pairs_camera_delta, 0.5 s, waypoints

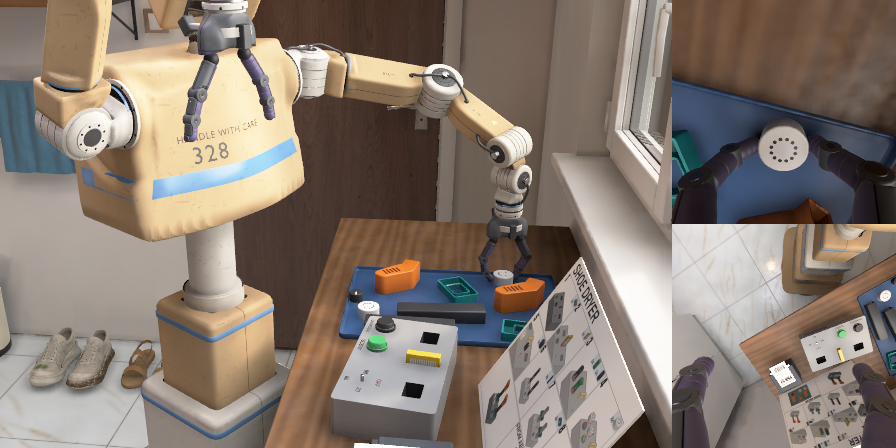R -145 -144 1058, 1 93 38, 64 -29 71, 126, tips 0 -74 146, 0 74 147. L 382 116 1735, 1 93 37, 99 -7 16, 41, tips 0 29 146, 0 -29 147. Base. Camera 1626, -1 -93 -38

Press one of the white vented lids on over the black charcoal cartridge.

R: position x=+0 y=+0 z=+0 rotation rx=+0.1 ry=+0.0 rz=-0.1 | L: position x=+0 y=-2 z=-1 rotation rx=-0.2 ry=+0.0 rz=-0.1 grip=-18 thumb thumb_x=+0 thumb_y=-29 thumb_z=-12 index index_x=+0 index_y=+42 index_z=-20 | base forward=+0 left=+0 turn_left=+0.0
